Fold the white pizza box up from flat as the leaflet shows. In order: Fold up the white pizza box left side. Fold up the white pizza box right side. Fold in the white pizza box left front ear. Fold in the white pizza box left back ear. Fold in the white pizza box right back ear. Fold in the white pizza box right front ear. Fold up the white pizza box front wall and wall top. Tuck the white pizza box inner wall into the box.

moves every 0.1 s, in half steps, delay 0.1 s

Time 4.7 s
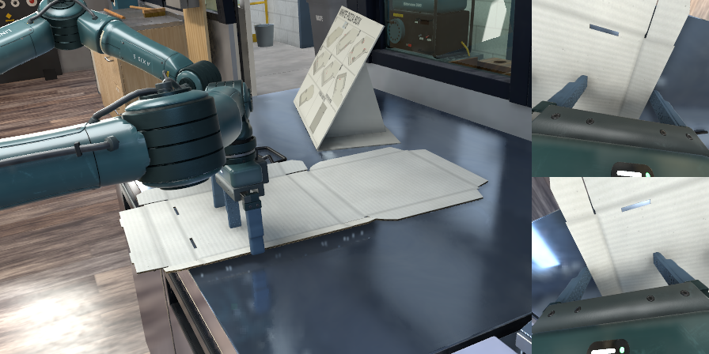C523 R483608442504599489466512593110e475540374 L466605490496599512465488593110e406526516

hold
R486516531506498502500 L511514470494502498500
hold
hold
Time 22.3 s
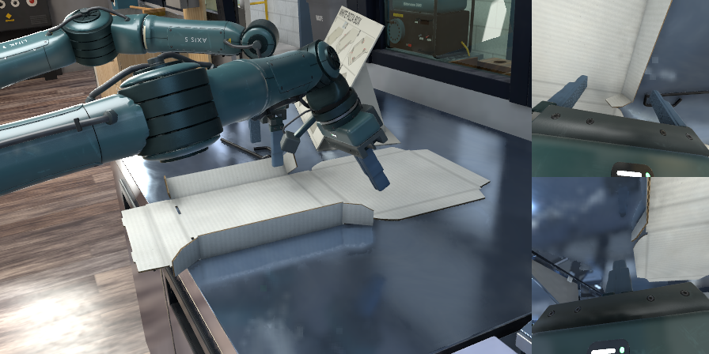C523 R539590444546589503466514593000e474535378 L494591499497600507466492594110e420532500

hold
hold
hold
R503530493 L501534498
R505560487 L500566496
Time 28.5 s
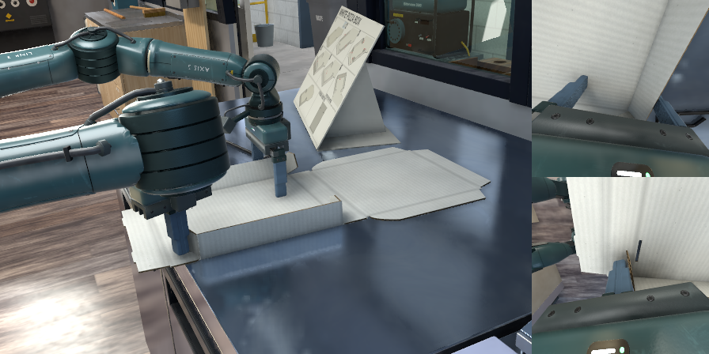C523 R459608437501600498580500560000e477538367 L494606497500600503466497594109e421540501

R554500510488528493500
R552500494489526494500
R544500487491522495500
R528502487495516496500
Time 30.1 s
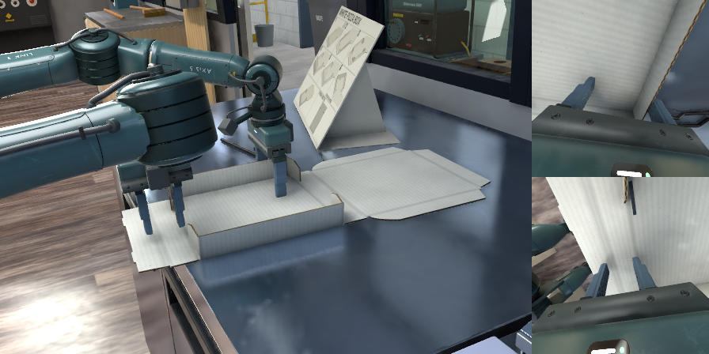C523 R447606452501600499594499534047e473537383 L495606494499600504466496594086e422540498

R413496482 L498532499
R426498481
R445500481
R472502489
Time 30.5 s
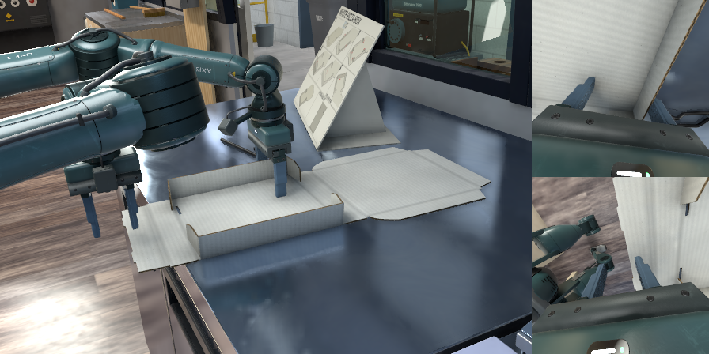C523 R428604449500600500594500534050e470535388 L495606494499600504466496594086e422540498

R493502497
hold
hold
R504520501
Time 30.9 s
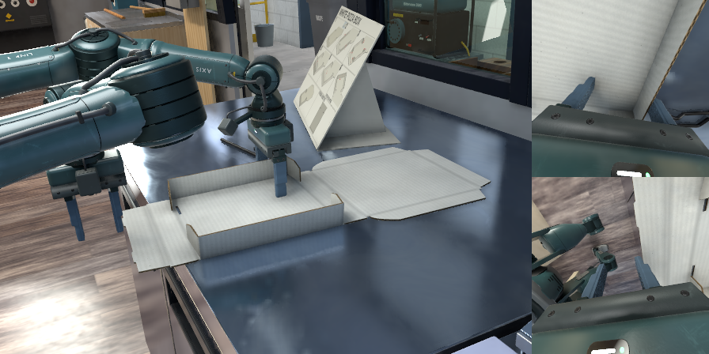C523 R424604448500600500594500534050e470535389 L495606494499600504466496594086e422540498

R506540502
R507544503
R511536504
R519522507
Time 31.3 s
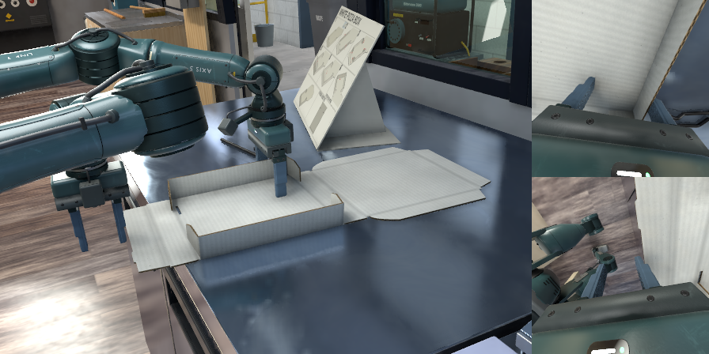C523 R424610448500600500594500534050e470538390 L495606494499600504466496594086e422540498

R527504508
R523484507
R524466509
R525456512505500498500
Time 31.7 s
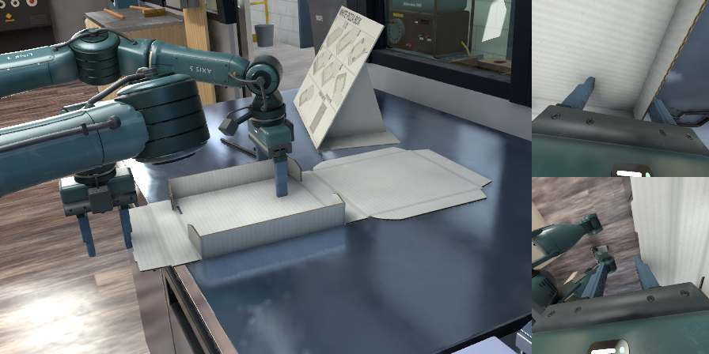C523 R426611448499600499594501534048e470539389 L496606494500600504466496594086e422541498

R527456512509500499500
R530458511510502502500
R532460512510502502500
R536462513510500502500
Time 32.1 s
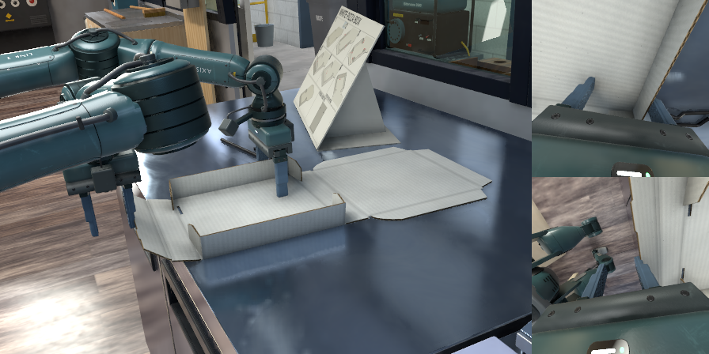C523 R430602450498600504594501534049e471535385 L496606494500600504466496594086e422540498

R539464515510500502500
R544468514509502504500
R546474515509502504500
R547480516509500504500
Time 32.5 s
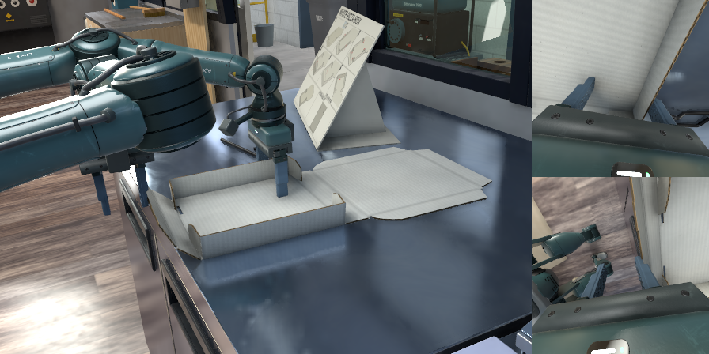C523 R436594452496599511594500534049e473533380 L496606494500600504466496594086e422540498

R549486516507500503500
R546492515506502502500
R544498512502502501500
R539504510
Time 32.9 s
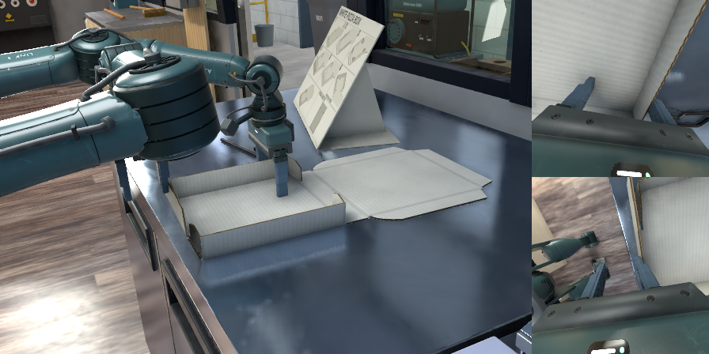C523 R444591455494598516594500534049e474534376 L496606494500600504466496594086e422540498

R535510509497500501500
R529510509494498515500
R523510507490496526500
R516510504492498521500
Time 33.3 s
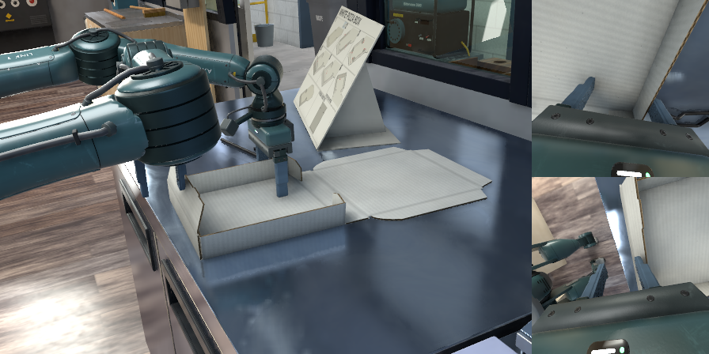C523 R451591457490598515594504535049e475535376 L496606494500600504466496594086e422541498

R510510502
hold
hold
hold
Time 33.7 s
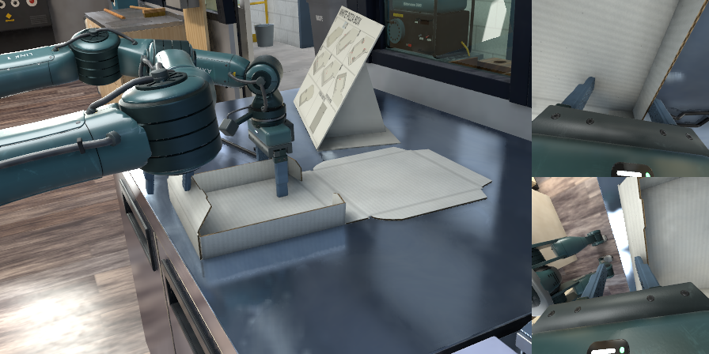C523 R452591458482598512593513536049e475538377 L496606494500600504466496594086e422540498

R504502500
R503494497
R507490498
R513488500
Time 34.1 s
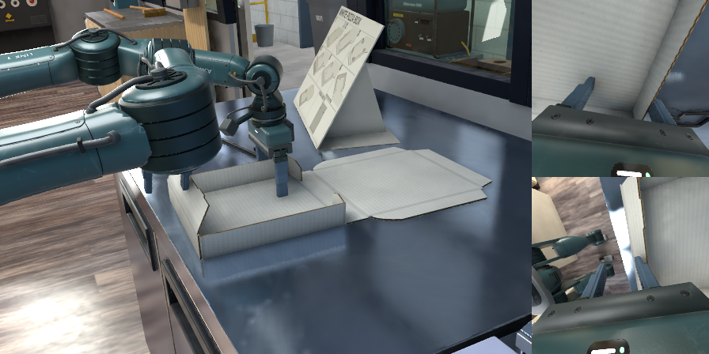C523 R451590457481597512592514536049e475537377 L496606494500600504465496594086e422540498

R514496503
R514506503
R512514502
R510520502
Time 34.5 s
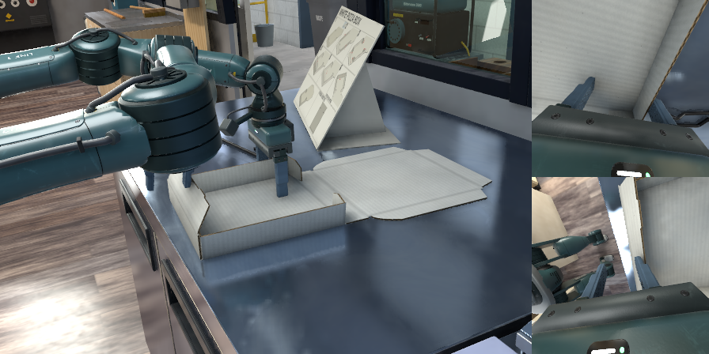C523 R453589458481597512592514536049e475537377 L496606494500600504465496594086e422540498

R506520500
hold
hold
hold
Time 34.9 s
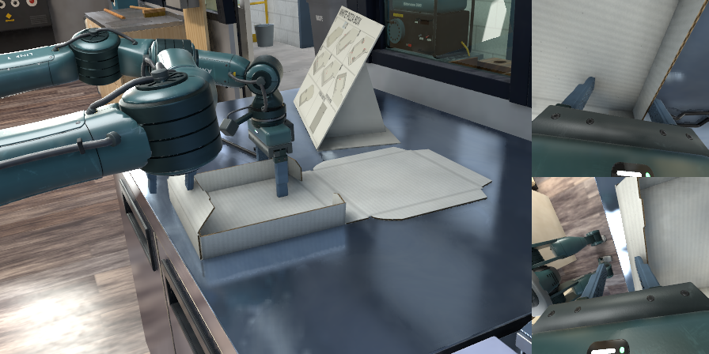C523 R453591458482598512593513536050e475537377 L496606494500600504465496594086e422540498

hold
hold
R508512501496498511500
R512514502492496521497
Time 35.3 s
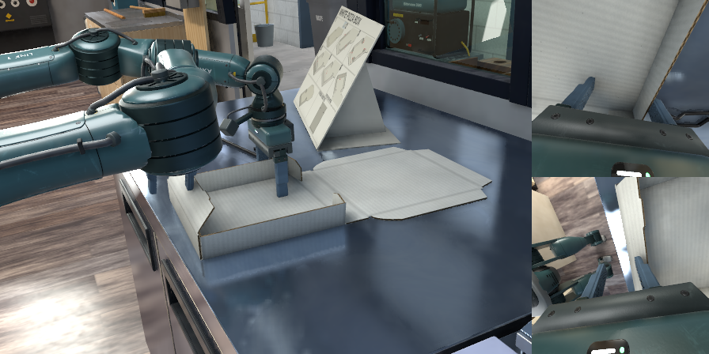C523 R453591458482598512592513536050e475537376 L496606494500600504465496594086e422540498

R512518502490496526500
R506522500489494528500
R503524499489494528500
R500522500488496525500
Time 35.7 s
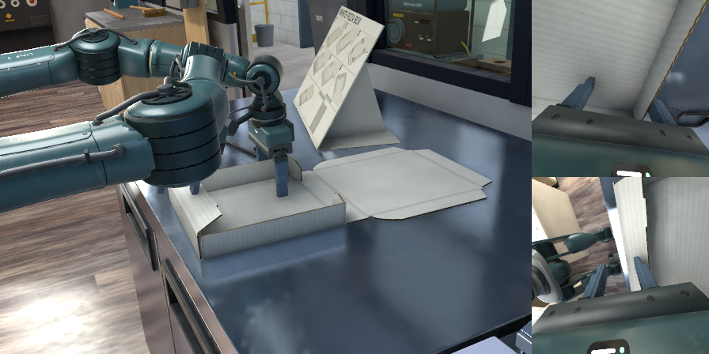C523 R455593458465594506588530538047e474542379 L496606494500600504465496594086e422540498

R498518499492496516500
R498512499497498507500
hold
R500508500
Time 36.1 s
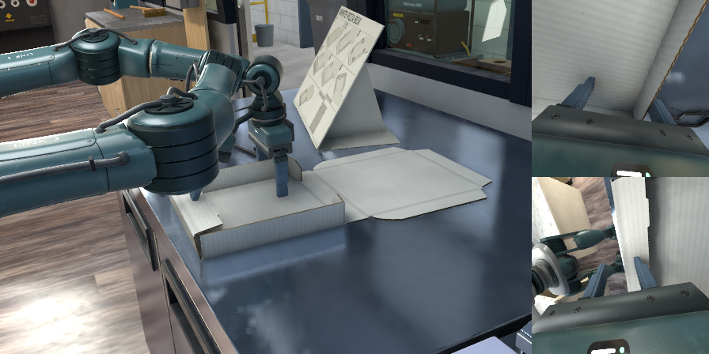C523 R455594458457590502584539538047e473545382 L496606494500600504465496594086e422540498

R500510500499500504497
R500518500
R498526499
R498532499497500501500
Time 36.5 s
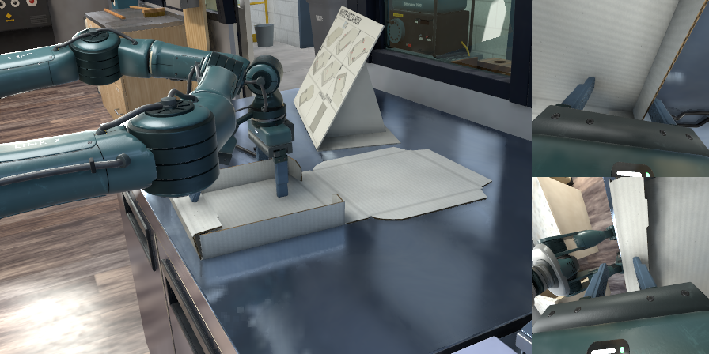C523 R455595458457590502584539538044e473546382 L496606494500600504465496594086e422540498

R498532499
R498530499
hold
hold
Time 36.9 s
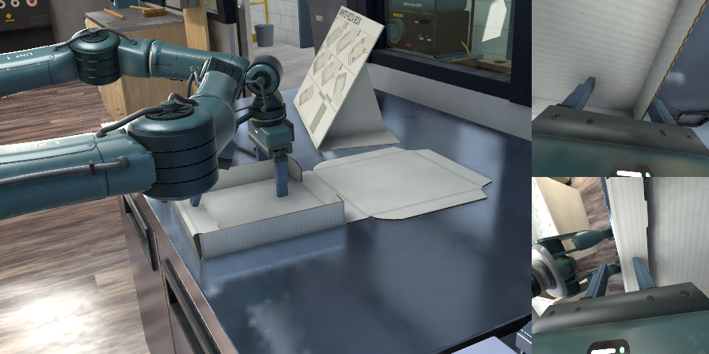C523 R455597458458591502584539538043e473547382 L496606494500600504465496594086e422540498

hold
hold
hold
R502516501
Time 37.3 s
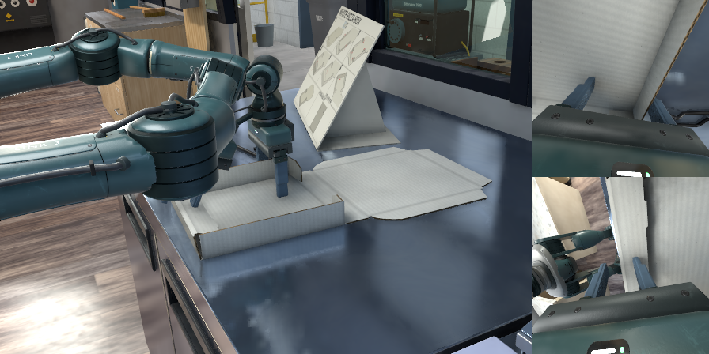C523 R455597458458590502584539538043e473547382 L496606494500600504465496594086e422540498

R506512502
R507514503
R504516501
R498518499
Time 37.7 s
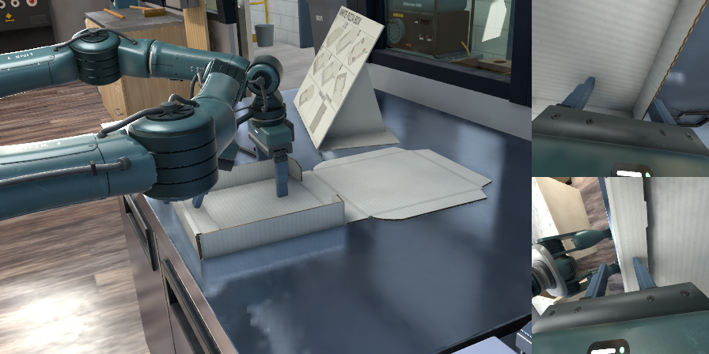C523 R456598458457590501584539537043e473547383 L496606494500600504465496594086e422540498

R496518499
R496518499
hold
hold
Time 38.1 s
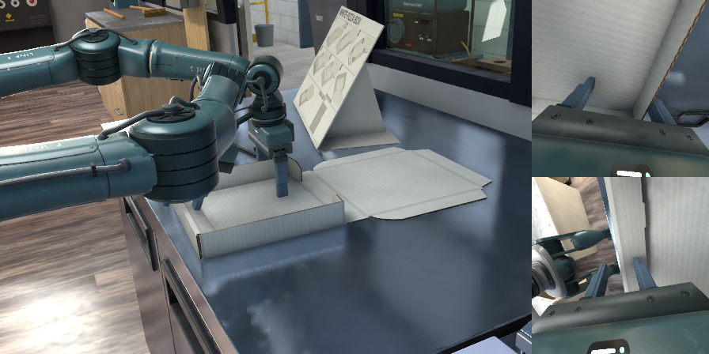C523 R456599458457590502584539537043e473547382 L496606494500600504465496594086e422540498

hold
R509526504504502489500
R518538509508504473494
R517544506511506466500
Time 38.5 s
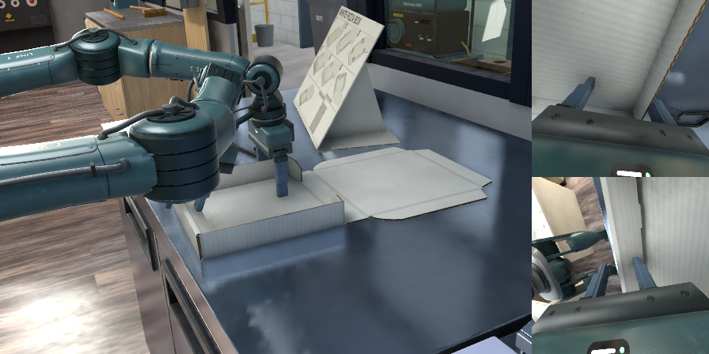C523 R457601459463593505587532537043e473547382 L496606494500600504465496594086e422540498

R509538504510506467490e507484481
R501530503511506470500
R503524503509506476490 L494530500509502505518
R500520500505504487486 L491518507
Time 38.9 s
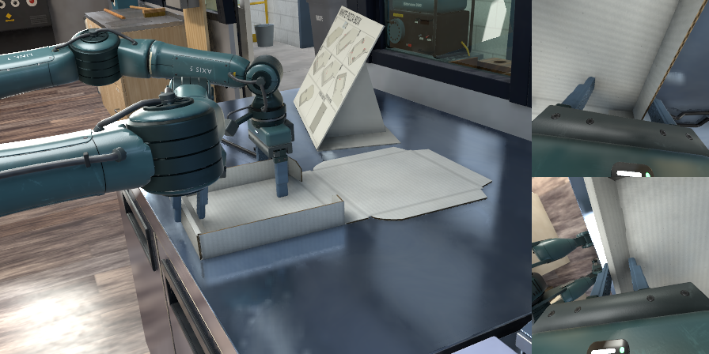C523 R458606460487598514593507535027e475544378 L496606494500600504465496594086e422541498

R502514501501502496490 L489502513504502506519
R500516500499500502490 L475484516496502505500
R500516500499500504490 L458466521489502500500
R497516497499500504491 L442460536481500495500
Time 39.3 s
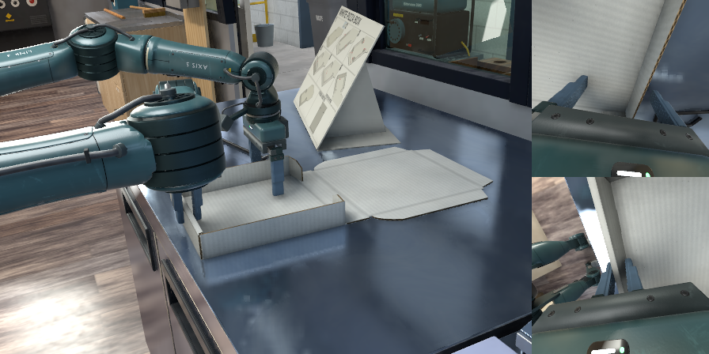C523 R458606460493598516594501535018e475542377 L492603497499600503466497594109e420539502

R497516497498502506491 L427472535472502496500e415474590
R496516499498502506492 L414482523473502498500e411482582
R496516499498502506492 L407484508478500502500
L405484490483500506500
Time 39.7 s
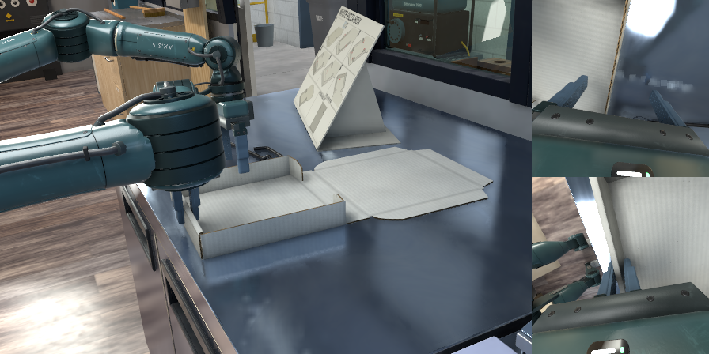C523 R458606460493598517594500535012e475542377 L475597503502599486467514593109e403533520

L405486479488502510500
L406488471493502512500
R501514498497500503497 L409492468496502511500
L430506471496502511500
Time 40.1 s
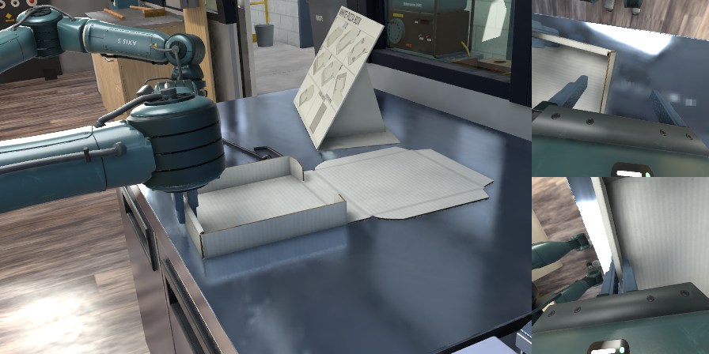C523 R458606459492598516594502534008e475542377 L455595498495598478467519592109e387532530

L455520477496502509500
L480532486e497504501
L495532496
L500522500
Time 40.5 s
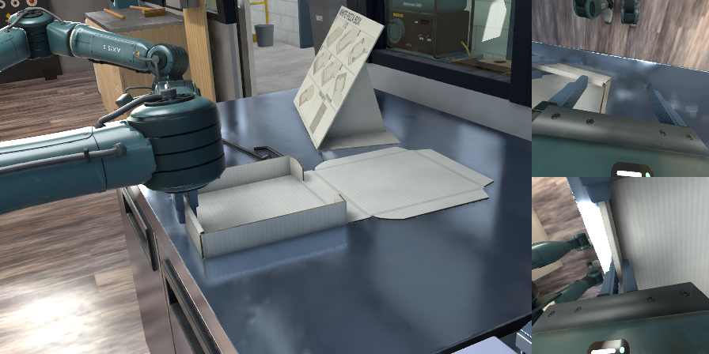C523 R458606459492598516594502534008e475542377 L446598494491597477467519592109e382533532

hold
hold
hold
R502516501 L501526503
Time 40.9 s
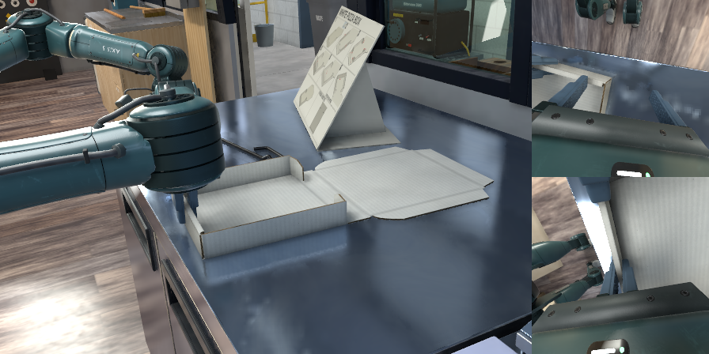C523 R458606459492598516594502534008e475542377 L447599494492596475467522592109e381533533

R504518501 L503534503
L505542504
R504520501 L504546506506500507500
R504520501497500501509 L504550506
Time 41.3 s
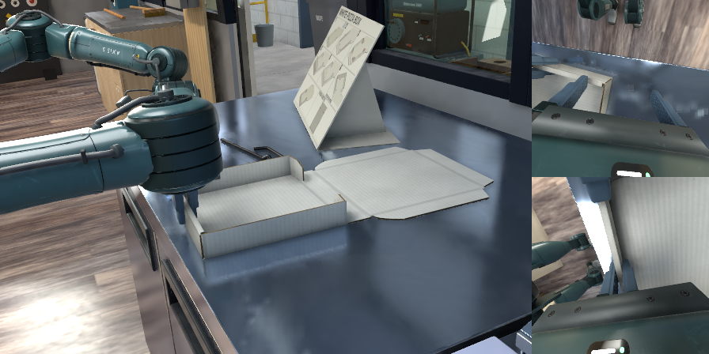C523 R458606459491598516594503534009e475543377 L447599494493596472468524592109e381534533

L502552505512498507500
L502552505
L502552505
hold
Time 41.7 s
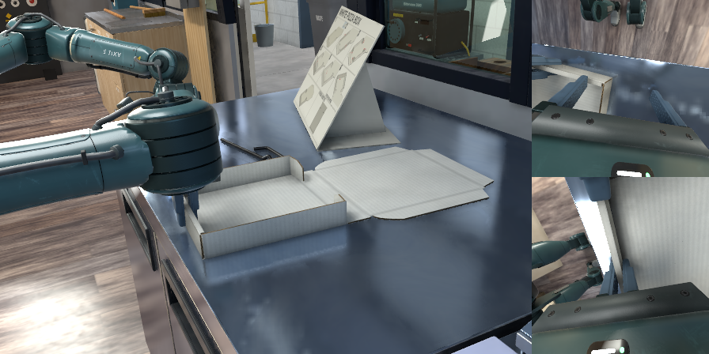C523 R458608459492598516594503534009e475543377 L447600494493595469470527591109e381535533

hold
R504512501
hold
hold
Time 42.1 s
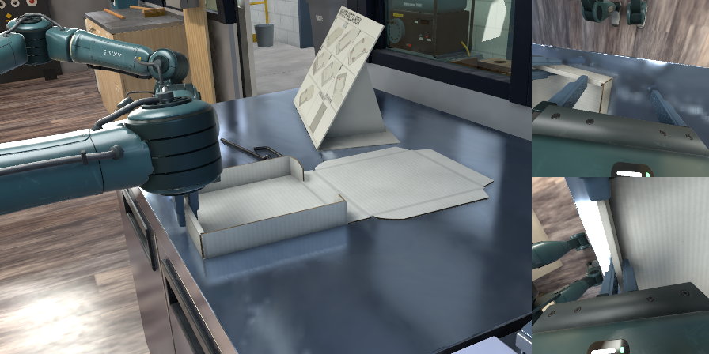C523 R458608459492598516594503534009e475543377 L447600494494595469470528591110e381536533

hold
hold
R504506501499500502516 L502552505
R506504502 L502554505
R506502502
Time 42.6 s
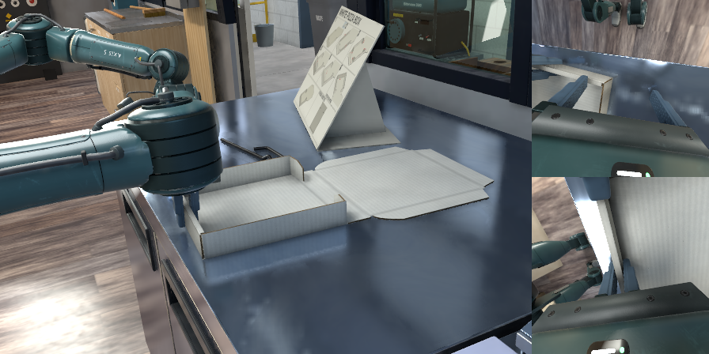C523 R458608459491598515594503534016e475543377 L447600494493595468471528591110e381536533

hold
hold
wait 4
R506506502
hold
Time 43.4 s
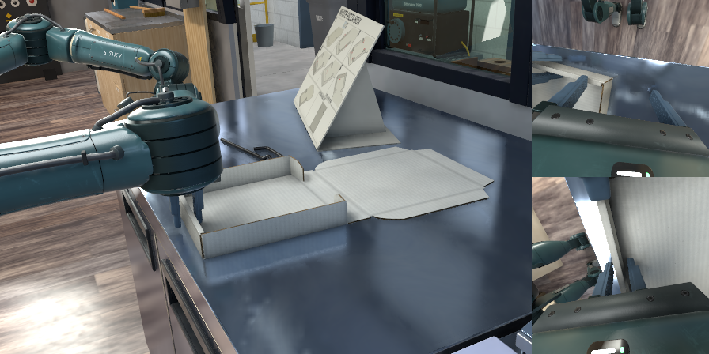C523 R458608459491598515594503534025e475543377 L447600494493594468471529591110e381536533

hold
hold
L500538504
R505500504499500502504 L499522504
R506482502 L499498504
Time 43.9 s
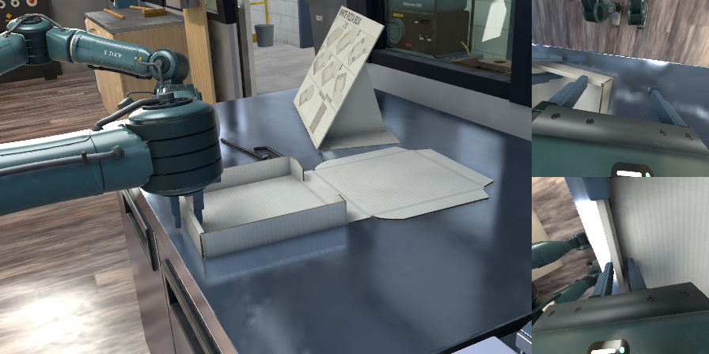C523 R458608459491598515594503534025e475544377 L447600494493595468470528591110e381536533

R502458501500500500508 L499470504
R499434497 L503436508516496502500e505458491
R498420495498500499511 L510412514514498497500e499450491
R499418485496500499500 L524414533520498493500
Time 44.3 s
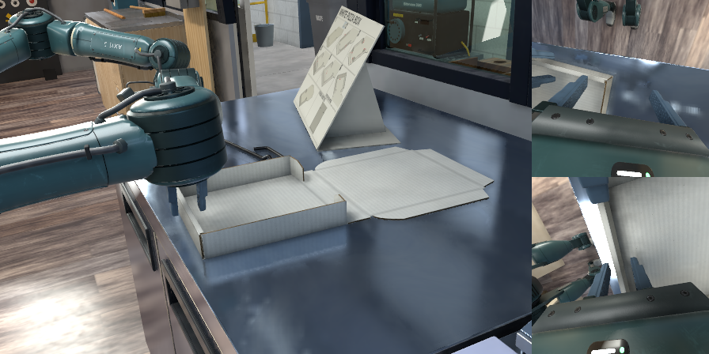C523 R459600460491598515594503534036e475539377 L447593495491597476468520592109e381531532

R504424474495500496517 L537424550524496488500
R505430457492502493500 L535442549525496486500
R506440445488502491514 L525460535519498488500
R505454448488500493500 L514480518
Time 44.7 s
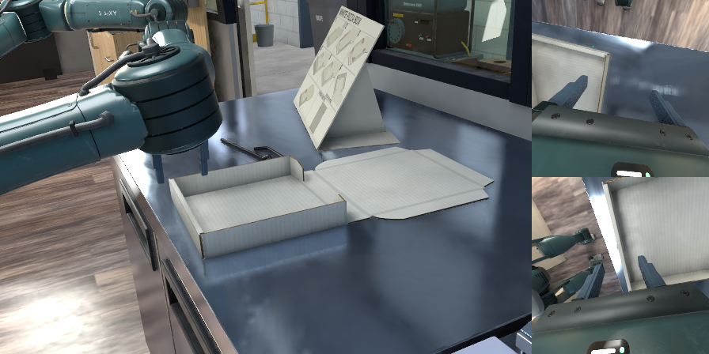C523 R459583454494599512594502534062e474530373 L453577503499600490467509594109e381523530

R503470463491500495500
R501486479494500498500
hold
hold
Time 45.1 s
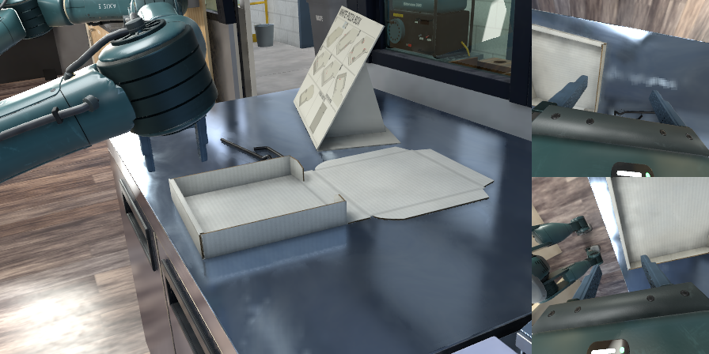C523 R460575446498600505594500533070e474524369 L455574505502600495467506594109e382522530

L499502502
hold
hold
R498500499 L500502500
R496498499
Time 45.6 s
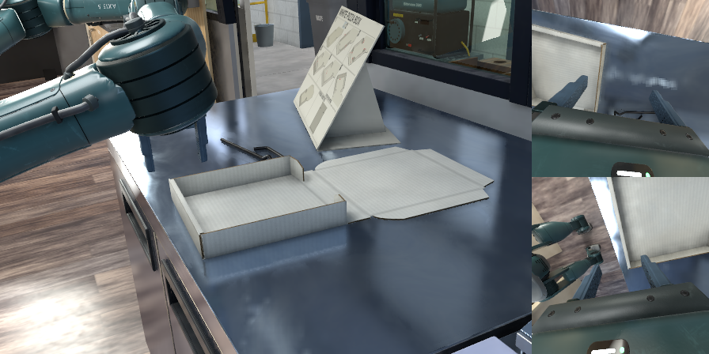C523 R460575446498600505594500533070e474524369 L455574506502600495467506594109e382522530

R496498499 L500502500
L500502500
hold
hold
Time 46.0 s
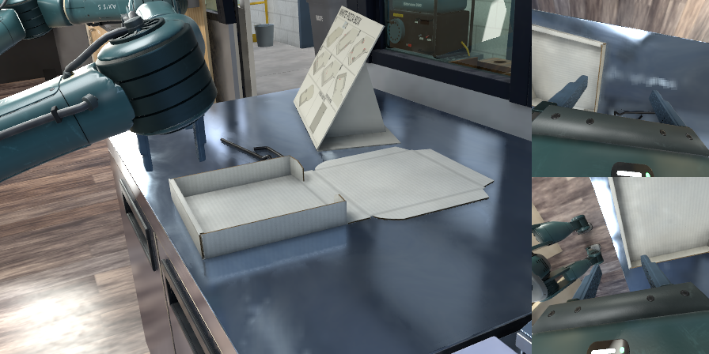C523 R459575445498600505594500533070e474524369 L455574506502600495467506594109e382522530

hold
hold
hold
hold
